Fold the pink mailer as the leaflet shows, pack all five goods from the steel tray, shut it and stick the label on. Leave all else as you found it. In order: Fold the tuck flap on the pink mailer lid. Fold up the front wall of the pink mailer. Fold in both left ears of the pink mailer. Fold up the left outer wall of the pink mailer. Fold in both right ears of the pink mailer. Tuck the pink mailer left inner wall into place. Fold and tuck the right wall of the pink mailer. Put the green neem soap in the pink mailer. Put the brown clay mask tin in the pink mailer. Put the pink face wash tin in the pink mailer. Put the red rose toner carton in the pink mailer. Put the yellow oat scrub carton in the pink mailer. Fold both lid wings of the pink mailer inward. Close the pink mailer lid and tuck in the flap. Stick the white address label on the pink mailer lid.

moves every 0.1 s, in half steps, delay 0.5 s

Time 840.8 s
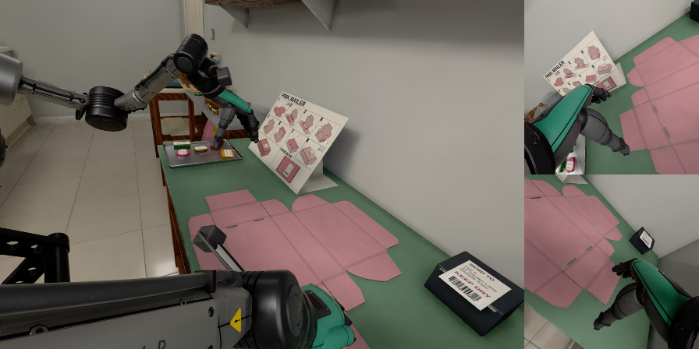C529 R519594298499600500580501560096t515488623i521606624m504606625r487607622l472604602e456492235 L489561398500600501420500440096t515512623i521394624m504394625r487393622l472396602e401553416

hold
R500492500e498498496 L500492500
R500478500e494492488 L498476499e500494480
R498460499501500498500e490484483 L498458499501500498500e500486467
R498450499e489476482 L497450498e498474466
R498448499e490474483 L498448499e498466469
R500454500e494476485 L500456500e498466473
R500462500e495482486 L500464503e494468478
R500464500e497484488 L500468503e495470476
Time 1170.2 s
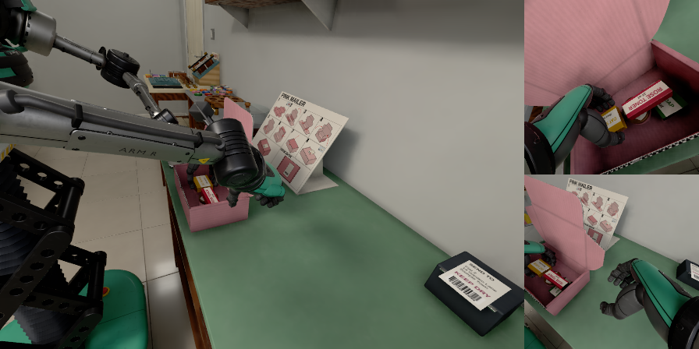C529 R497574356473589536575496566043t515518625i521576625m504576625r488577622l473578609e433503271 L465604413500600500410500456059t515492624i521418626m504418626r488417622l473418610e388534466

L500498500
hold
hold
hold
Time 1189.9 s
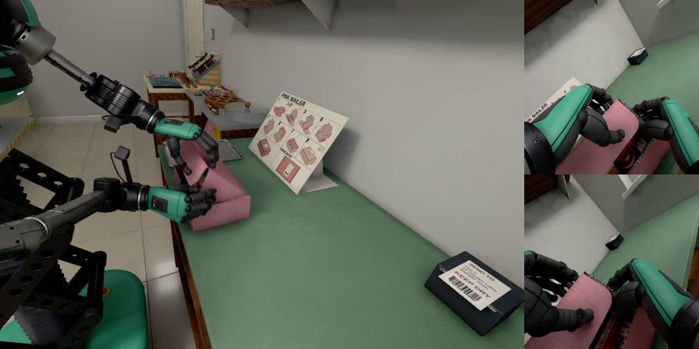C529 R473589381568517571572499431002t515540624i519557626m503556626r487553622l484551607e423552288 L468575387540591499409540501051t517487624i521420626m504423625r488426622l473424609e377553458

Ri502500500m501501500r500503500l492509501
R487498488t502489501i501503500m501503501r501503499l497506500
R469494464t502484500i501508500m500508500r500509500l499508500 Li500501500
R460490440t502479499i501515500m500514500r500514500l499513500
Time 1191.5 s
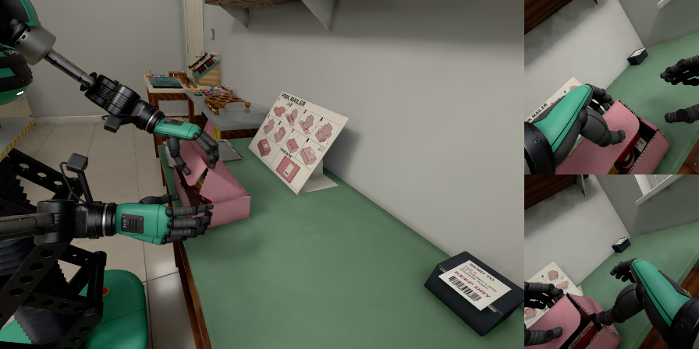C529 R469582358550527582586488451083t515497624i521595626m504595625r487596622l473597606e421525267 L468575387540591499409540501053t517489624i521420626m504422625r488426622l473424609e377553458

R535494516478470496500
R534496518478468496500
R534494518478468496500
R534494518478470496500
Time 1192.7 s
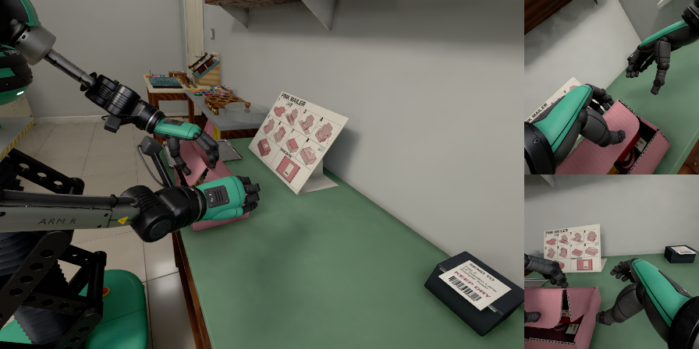C529 R487579365497564577593473527083t515498624i521595626m504596625r487596622l473597606e423511265 L468575387540591499409540501053t517489624i521420626m504422625r488426622l473424609e377553458

R519496512490484497500
R518500516487482498500 Lt498499500
R521506526482476497500
R519510537478472496500e554480548
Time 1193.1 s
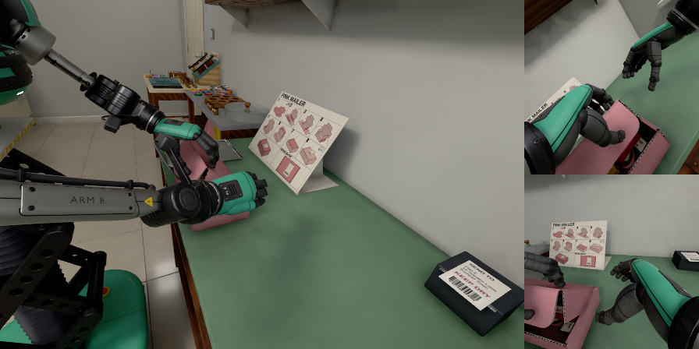C529 R491579367489570571588473540083t515498624i521595626m504596625r487596622l473597606e427512268 L468575387540591499409540501053t517489624i521420626m504422625r488426622l473424609e377553458

R519516544476470495500
R518518546476470495500
R515520549478470496500
R514518551479468494500
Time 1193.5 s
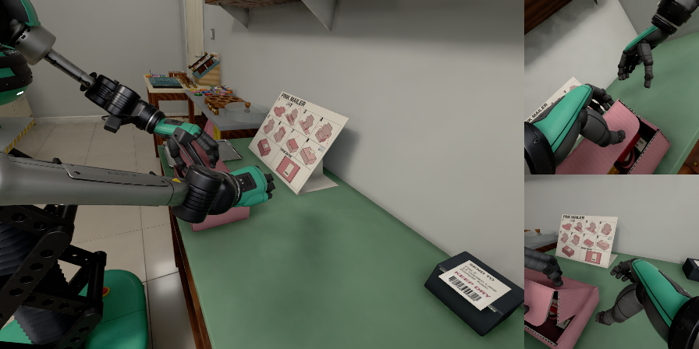C529 R494579370483576563582475552083t515498624i521595626m504596625r487596622l473597606e431511271 L468575387540591499409540501053t517489624i521420626m504422625r488426622l473424609e377553458

R513518550479468494500
R513520550478470496500
R512524547478472496500
R508532539484476495500
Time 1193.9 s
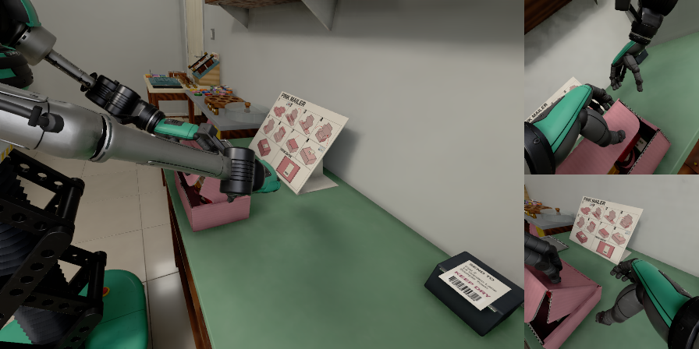C529 R498584380472587542564485575083t515498624i521595626m504596625r487596622l473597606e446507287 L468575387540591499409540501053t517489625i521421626m504422625r488426622l473424609e377554458

R502546521490486497500
R492552504494494498500
R480548493
R472538487
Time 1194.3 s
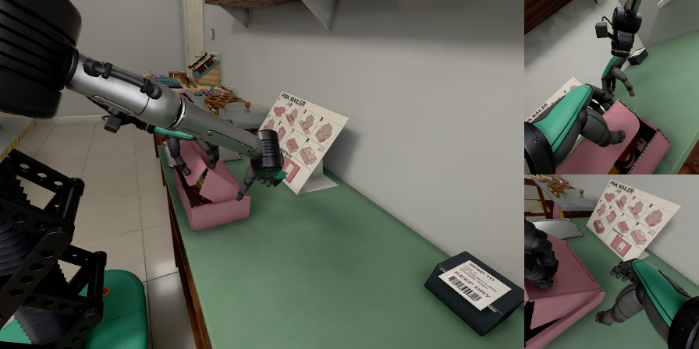C529 R500589389468593520544496590083t515498624i521595626m504596625r487596622l473597606e454507305 L468575387540591500409540501053t517489625i521421626m504422625r488426622l473424609e377554458

R469522484
R472510487
R486502492
hold
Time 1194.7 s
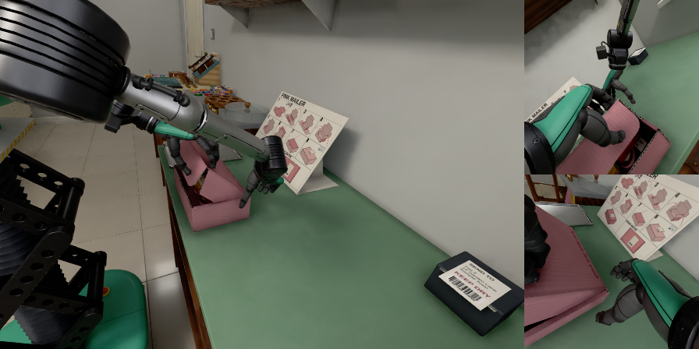C529 R498599391468594513538500593083t515498624i521595626m504596625r487596622l473597606e455512311 L468575387540591499409540501053t517489625i521421626m504422625r488426622l473424609e377554458

hold
L503512510500490507500
L504526515500480513500
Ri501498500 L502532514499480514500
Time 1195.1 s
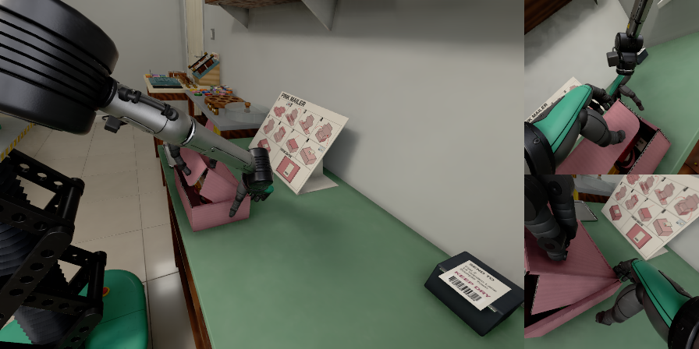C529 R493602388468594513538500592083t515498624i521597625m504596625r487596622l473597606e455512308 L468575387540591499409540501053t517489625i521421626m504422625r488426622l473424609e377554458

Ri501497500 L500534510500486513500
L498538509e498502493
L498538503e493502500
Ri501496501 L496540502501500498500e487508500
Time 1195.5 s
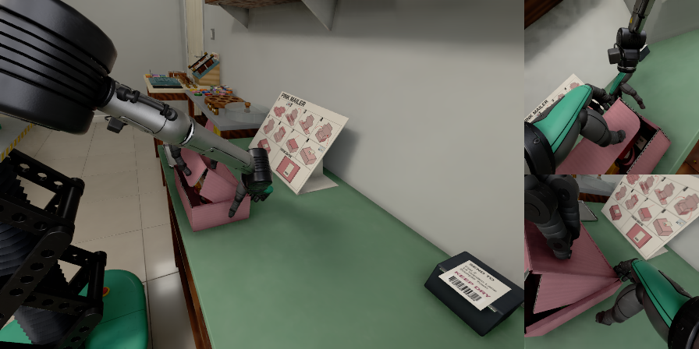C529 R493602388468594513538500592084t515498624i521597625m504596625r487596622l473597606e454511307 L468576388537593501407537496053t517489625i521420626m504422625r488426622l473424609e377554457

L493540500501500498500e486512499
L494528501501500498500e490508500
Ri501495501
hold
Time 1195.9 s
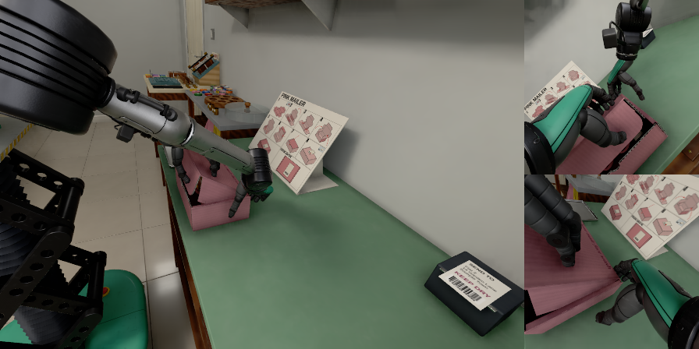C529 R493602388468594513538500592084t515498624i521597625m504596625r487596622l473597606e454511307 L468583390531595504406531488057t518492625i521420626m504421625r488426622l473424609e378555454

hold
Ri502495501 L503510502
L506498502
Ri502494501 L510496503
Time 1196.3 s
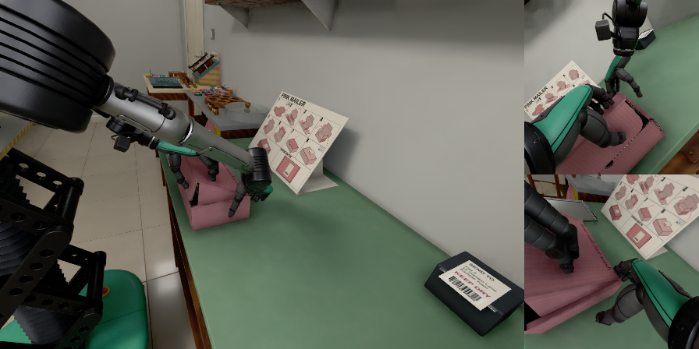C529 R493602388468594513539500592084t515498624i520597625m504596625r487596622l473597606e454511307 L467586389535594504407535488059t517492624i521418626m504418625r488426622l473424609e376557454

L512498504
R496500499 L511500506
L511504506
Ri501494501 L509508504
L505512504
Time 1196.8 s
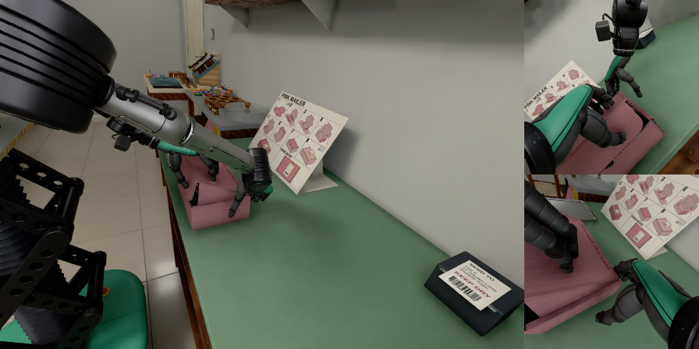C529 R494602388468594513539500592083t515498624i521597625m504596625r487596622l473597606e454511307 L467586389533594504406533488058t517493624i521419626m504421625r488426622l473424609e376556454

L502516501
L500518500t499494500
L499520502
L499518502
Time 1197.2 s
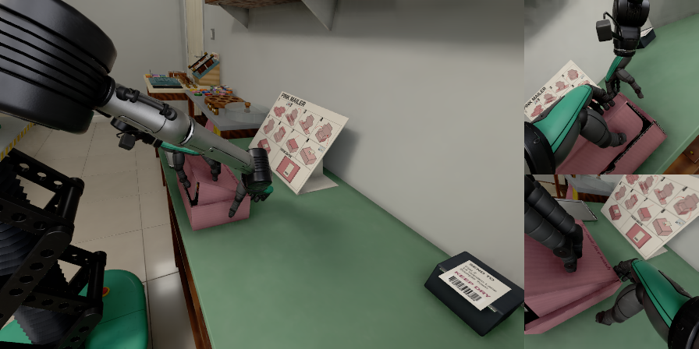C529 R494602388468594513539500592083t515498624i521597625m504596625r487596622l473597606e454511307 L469586390532595504406533488058t517494624i521421626m504422625r488426622l473424609e377556453

Ri501493501 L502514501
hold
hold
hold
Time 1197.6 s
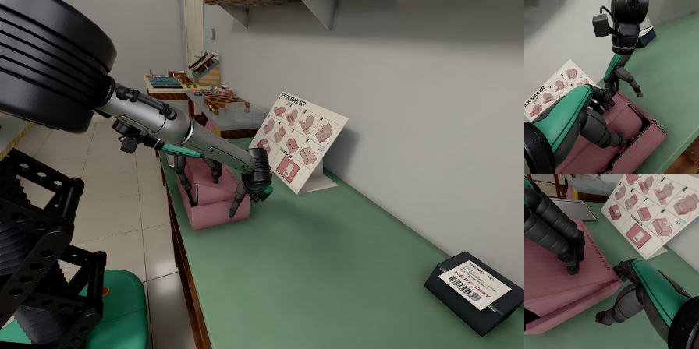C529 R493602388468594513539500592083t515498624i521597625m504596625r487596622l473597606e454511307 L469588390533594504406533488058t517494624i521421626m504421625r488426622l473424609e376557453

L489510504498502509500
L475512504499504514500
L469512502500504520500e499496512
Ri500495501 L468512499498502526500e505494506
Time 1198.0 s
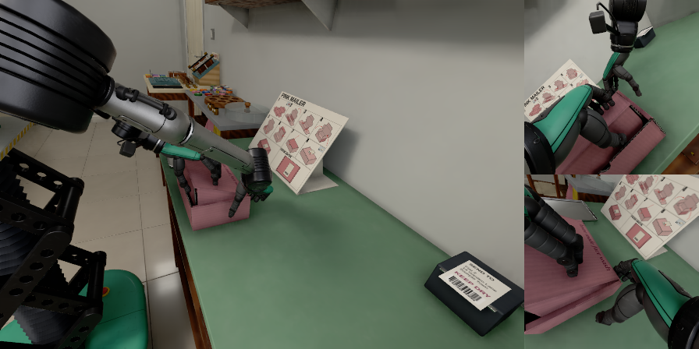C529 R493602388468594513539500592083t515498624i521596625m504596625r487596622l473597606e454511307 L469589390534594504407534488059t517495624i521421626m504421625r488426622l473424609e376557453

Ri500499501 L472512494497500530500
Ri500501500 L478514489496500532500t499501500i500497500m500497500r500489500l500491500
Ri500502500 L486522489497500528500i500495499m500495500
Ri499503499 L492522494498502519500
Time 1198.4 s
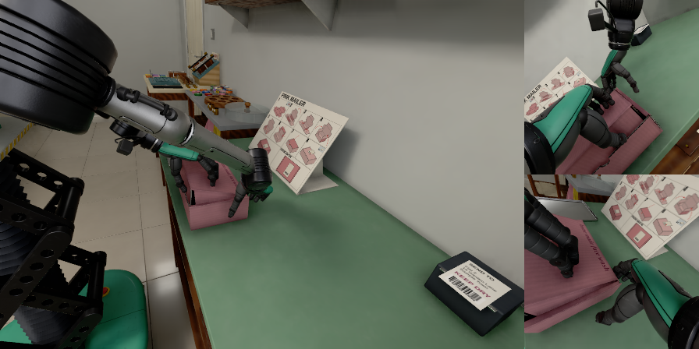C529 R493602388468594513538500592081t515498624i522593626m504596625r487596622l473597606e454511307 L465590390529596503405529490062t517494624i521418626m504417625r488426622l473424609e375557454

Ri499504499 Lm500497500l500496500
L500500500500500500500
Li500500501
Ri500501500 Li500501501m500499501
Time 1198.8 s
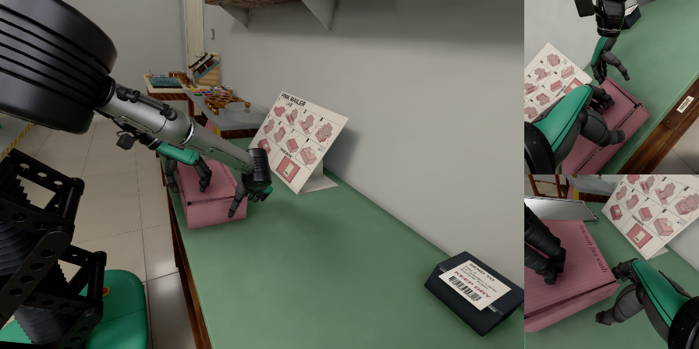C529 R493602388468594513538500592081t515498624i522592626m504596625r487596622l473597606e454511307 L459594388506600501401506489058t515490624i521417626m504417625r488418622l473417610e377556453

hold
Li500501500m501499501
hold
R502500501 L500506500500500503500m501500501
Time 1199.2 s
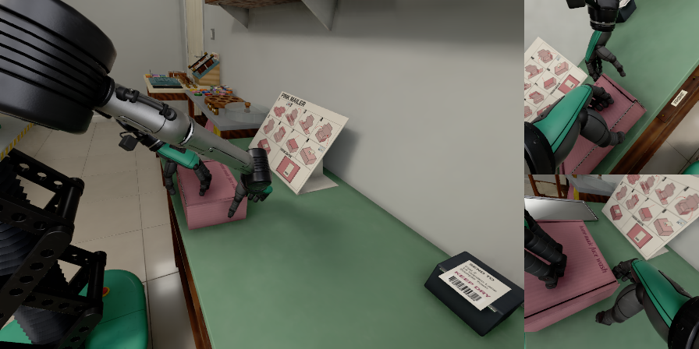C529 R493602388468594513538500592083t515498624i521595625m504596625r487596622l473597606e454511307 L458595388504600501401504490061t515491624i521414625m504414625r488416622l473413610e377556452

R502500504 L496514499498500506500
L494516498498500506500
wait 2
Lm500502502
L496516499500500507500i500502500
R503500500
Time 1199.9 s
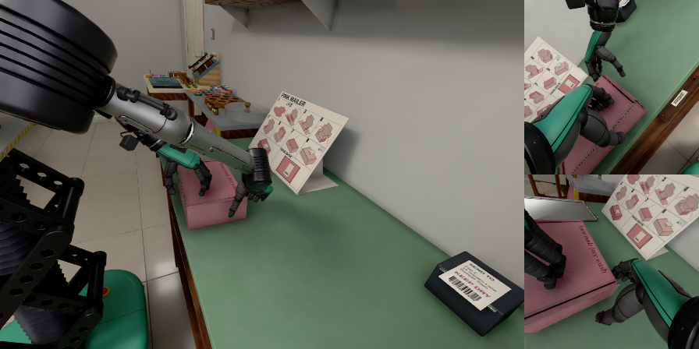C529 R493602389468594513538500592083t515498624i521596626m504596625r487596622l473597606e454512307 L458595388503600500401503490061t515491624i521415625m504414625r488416622l473413610e378556452

Lm501503502
R503500500
Lm501504502
hold
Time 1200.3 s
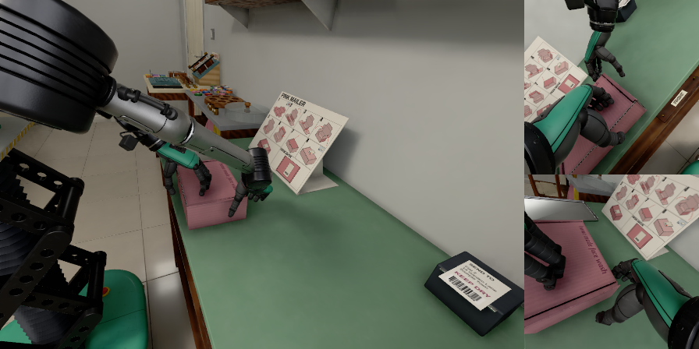C529 R493602389468594513538500592083t515498624i521596626m504596625r487596622l473597606e454512308 L458595388503600500401503490062t515491624i521415625m504413625r488416622l473413610e378556452

hold
R515480486 L496496499i500499500m501505502
R528460473 L491474498
R533448462 L494454498m501505500
R531444456 L495450496m500499499
R530442447 L497468498m499497498
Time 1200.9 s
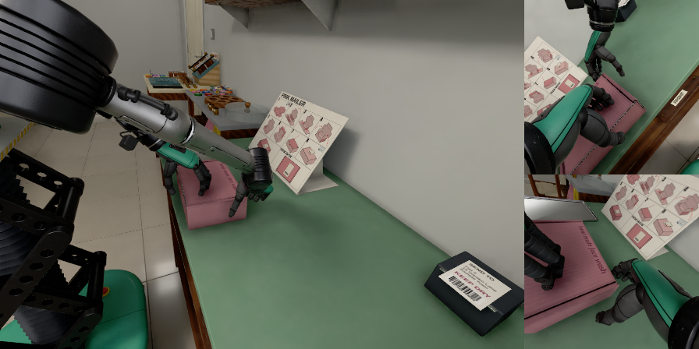C529 R493602389468594513538500592083t515498624i521596626m504596625r487596622l473597606e454512308 L458594388503600501401503490061t515491624i521416625m504414625r488416622l473413610e378556452

R527448448500500500500
R517468468
hold
R500500500
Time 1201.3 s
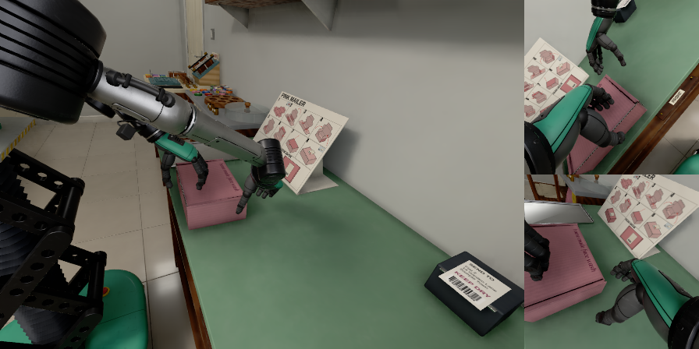C529 R500592381468594513538500592083t515498624i521596626m504596625r487596622l473597606e454507303 L457587388500600500401500490059t515491624i521415625m505418627r488416622l473413610e379555452

hold
hold
hold
L498498499
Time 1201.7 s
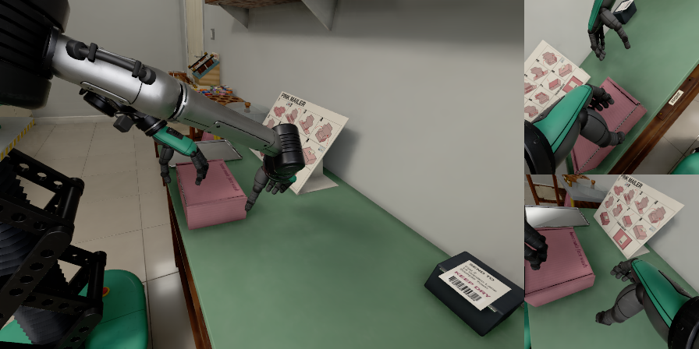C529 R504584374469594513538500592083t515498624i521596626m504596625r487596622l473597606e452504299 L456585387500600500401500490060t515491624i521415625m504415625r488416622l473413610e380555452

R497500500 L498498499
hold
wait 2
Rm500499500
Rt500497500i499503500m500486498r500493500l500498501
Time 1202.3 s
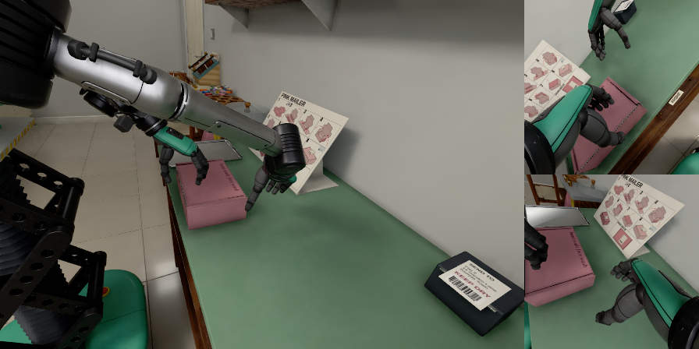C529 R504585374468594513538500592083t515498624i521596626m504596625r487596622l473597606e452504299 L456585387500600500401500490060t515491624i521415625m504415625r488416622l473413610e380555452

Rt500494500i497507499m501461482r500466491l502480504
Rt500492499i495508498m501454463r502447468l506452493
Rt500493499i495506499m502464458r503455451l507444467
Ri498504499m501485470r502478455l503465453
Ri499502500
Rm500498493l500501482
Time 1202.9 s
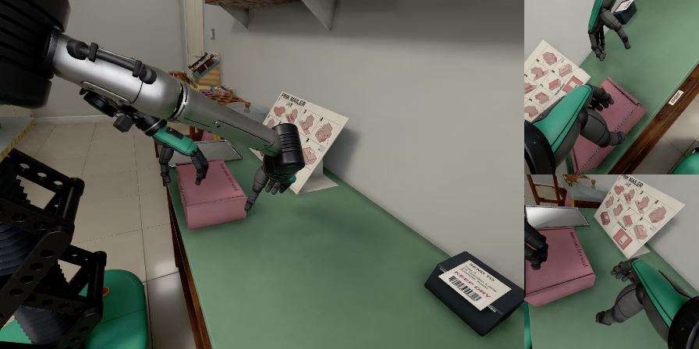C529 R504585374468594513538500592082t515497624i521597626m504593625r487595622l473597606e452504299 L456585387500600500401500490060t515491624i521415625m504415625r488416622l473413610e380555452

Rm500500495r500500498
R503496490502506494500t500505501i499495501r500500499l501500497 L500496517500508500500t500495500i500505500m500505500r500506500l500504500
R510494470505516484500t500511501i500490501 L501488548498524499500t500489500i500511500m500511500r500511500l500509500
R514490455507524478500t500512501i500488501 L504482571498534499500t500488500i500512500m500512500r500512500l499510499e473474575
